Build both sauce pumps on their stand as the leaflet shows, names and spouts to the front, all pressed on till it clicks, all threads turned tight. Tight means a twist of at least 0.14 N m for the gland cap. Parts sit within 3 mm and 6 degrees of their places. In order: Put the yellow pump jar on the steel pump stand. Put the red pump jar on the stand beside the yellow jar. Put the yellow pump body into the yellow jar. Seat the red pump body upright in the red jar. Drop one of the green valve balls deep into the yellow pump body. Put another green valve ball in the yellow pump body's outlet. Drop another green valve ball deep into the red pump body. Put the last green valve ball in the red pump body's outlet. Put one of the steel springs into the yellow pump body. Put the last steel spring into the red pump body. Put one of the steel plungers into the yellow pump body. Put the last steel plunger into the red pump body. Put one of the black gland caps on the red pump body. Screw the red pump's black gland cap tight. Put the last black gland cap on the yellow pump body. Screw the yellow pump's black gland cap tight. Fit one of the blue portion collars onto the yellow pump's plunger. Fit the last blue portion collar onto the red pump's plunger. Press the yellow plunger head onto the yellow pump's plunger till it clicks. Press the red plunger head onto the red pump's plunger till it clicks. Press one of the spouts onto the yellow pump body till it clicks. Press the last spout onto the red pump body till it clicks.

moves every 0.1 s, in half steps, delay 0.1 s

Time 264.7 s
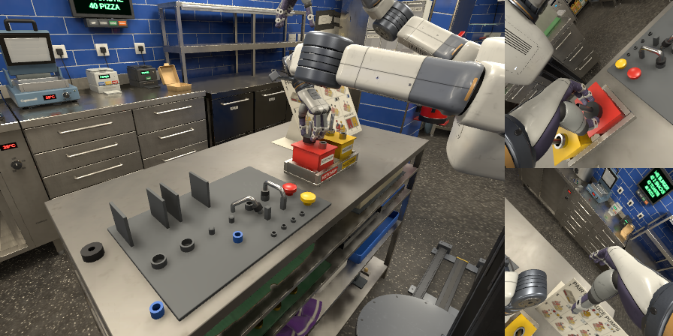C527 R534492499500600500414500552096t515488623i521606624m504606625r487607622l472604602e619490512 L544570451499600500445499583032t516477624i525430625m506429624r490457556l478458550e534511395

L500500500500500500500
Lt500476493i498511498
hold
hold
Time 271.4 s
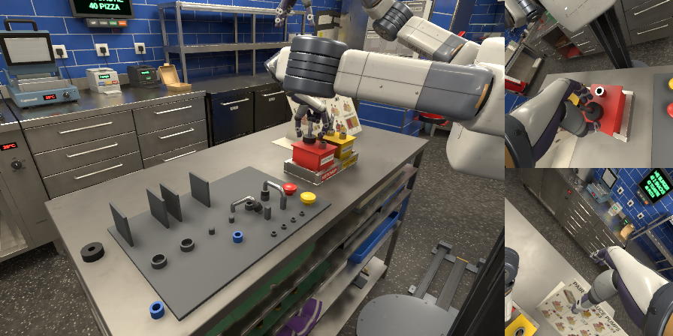C527 R534492499500600500414500552096t515488623i521606624m504606625r487607622l472604602e619490512 L544569451499600500400499500048t515485624i523422625m506422625r490460562l479461558e526512376

L502500499502392499500r500500502l500500501
L502500499502392499500t500494500i500506500m500506500r500500502e503446418
L502504501502396499500t500488500i500512500m500512500
L501510502502402499500t500492500i500508500m500508500
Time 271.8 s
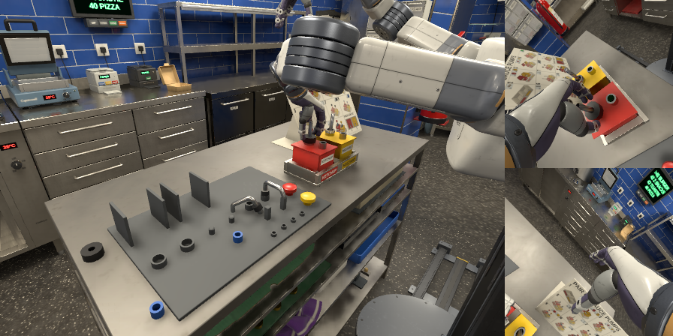C527 R534492499500600500414500552096t515488623i521606624m504606625r487607622l472604602e619490512 L544569451499600499428498431045t515483624i523423625m506423625r490460565l479461559e524505358

L502510499502432499500t501494498i500501499m500501499l500500499e524428488
L499508498502468499500t502483496i499503499m500504498r500500497l501500497
L500508500500492500500t503474492i499508497m499509496
Lt503476493i499509498r500500497l501499497
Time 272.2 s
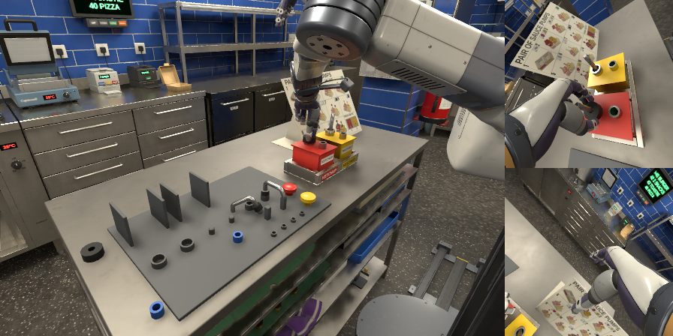C527 R534492499500600500414500552096t515488623i521606624m504606625r487607622l472604602e619490512 L544570451500600500468500405035t514478624i523429625m506428625r490460565l479461558e528492354

Lt503475493i499511498m500512497r500500497l501500498
Lm500511497l500500498
Lr500500497l500500498
L500506500498512501500t503475493l500500498
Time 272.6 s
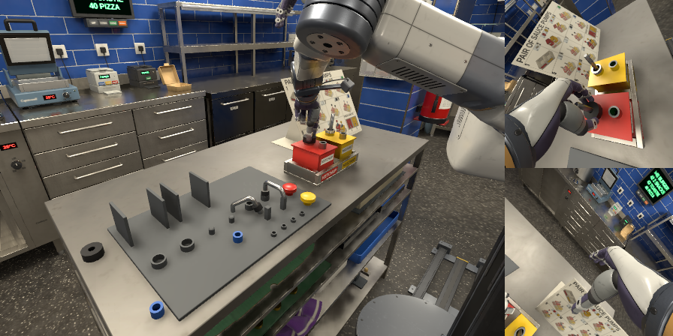C527 R534492499500600500414500552096t515488623i521606624m504606625r487607622l472604602e619490512 L544570451500600500469500405033t515477624i524430625m506429624r490460561l479461555e528492353

L500506500498544501500r500499497l500499498
L501506502498576501500e474584519
L500506500498598501500
L500506500498608501500r500499498l500499498e489568569
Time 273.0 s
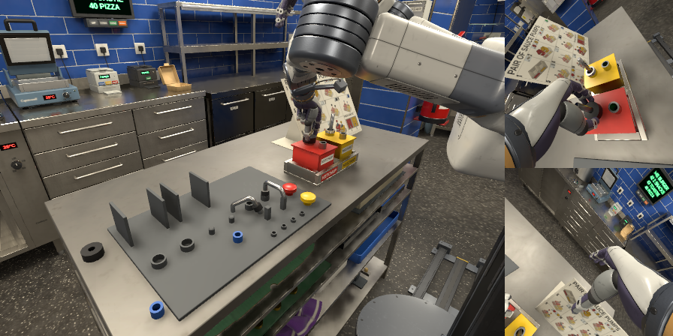C527 R534492499500600500414500552096t515488623i521606624m504606625r487607622l472604602e619490512 L544570451499600500446500416033t516478624i524430625m506430624r490459558l479460553e525501354

L500506500498614501500
L500506500499612498500e509534597
L500506500499612498500t501475493r499498499l500499500
L500506500498612501500e525516603
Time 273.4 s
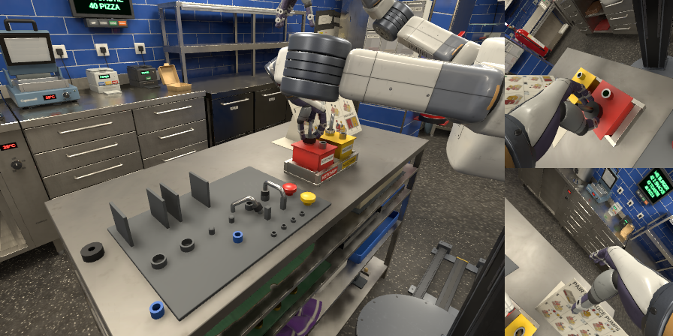C527 R534492499500600500414500552096t515488623i521606624m504606625r487607622l472604602e619490512 L544570451499600501401499484032t516477624i524430625m506430624r490459556l478459551e525513374

L502506499498612501500e532506597
L502506499498614501500
L500506500498612501500e536500579
L500506500498608501500
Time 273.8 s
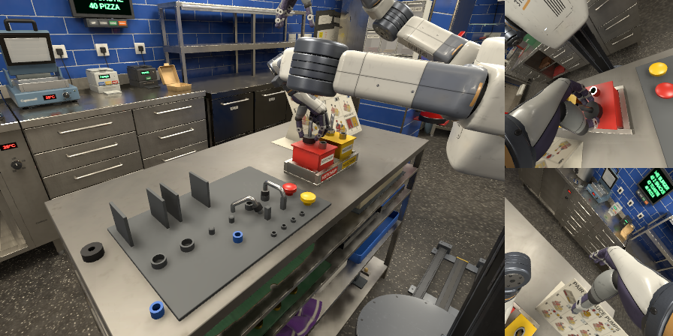C527 R534492499500600500414500552096t515488623i521606624m504606625r487607622l472604602e619490512 L544570451499600501412499548032t516477624i524430625m506430624r490457556l478458551e530513387

L500506500498574501500t500475493m500509498
L500506500498536501500
L499506498
hold
